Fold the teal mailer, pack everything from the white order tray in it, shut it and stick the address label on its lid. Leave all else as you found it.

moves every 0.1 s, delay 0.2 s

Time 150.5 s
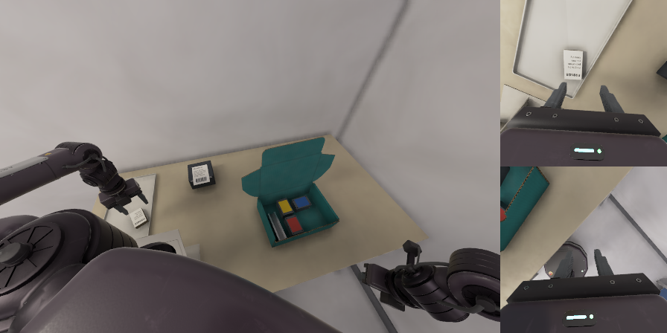C549 R586648264509598518590500456040e627553200 L384655327501600500577500563064e376555260 E526549

L492509500
L498502498
L500499498
hold
hold
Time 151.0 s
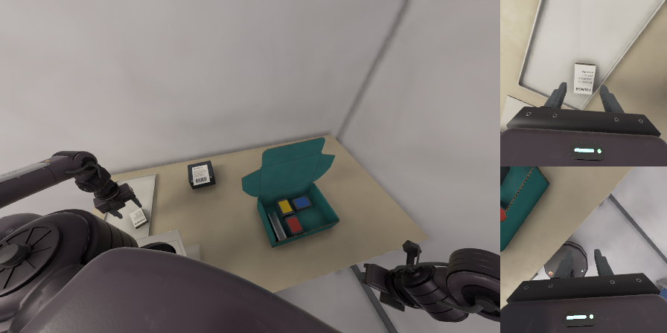C549 R587648264509598518590500456040e627553200 L375662327500600499576500565064e376556263 E526549

hold
L501499499
L502499498
L502499498
hold
hold
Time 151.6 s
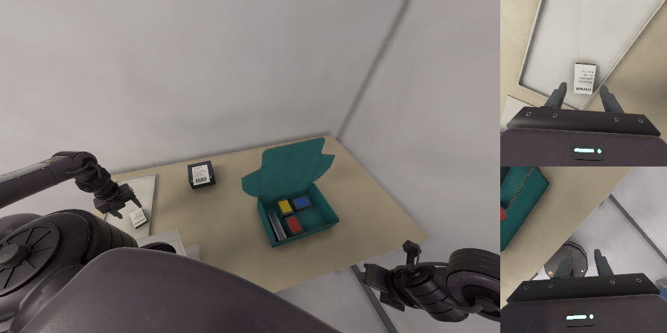C549 R586648264509598518590500456040e627553200 L376662327500600499576500565064e376556263 E526549

L500508501
L500519502
L500525503
L499525502
L499522500
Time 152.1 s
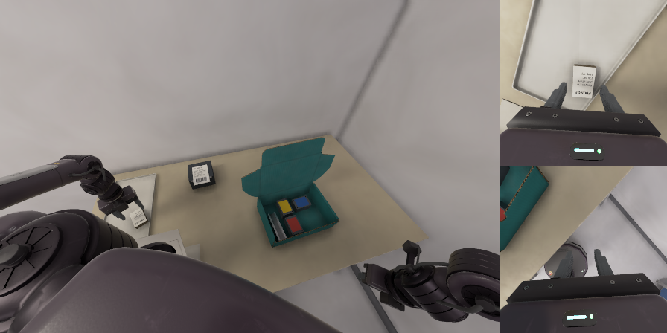C549 R586648264509598518590500456040e627553200 L376668328500600499576501565064e376556266 E526549

L500518498e504495517
L501510498
hold
hold
L500499499501500500460
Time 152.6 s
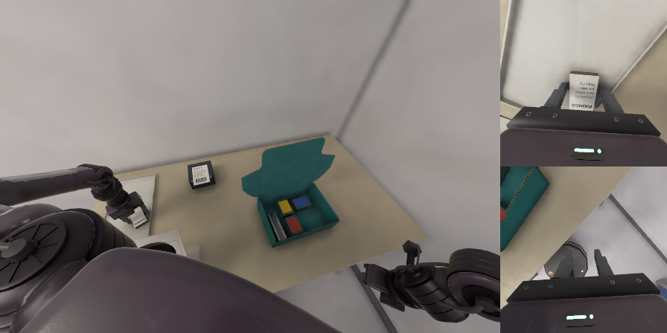C549 R586648264509598518590500456040e627553200 L375678328500600499576501565064e378555275 E526549

L500499499500500500460
L500499499500500500460
hold
L500499498500500500460
L501499498500500500490
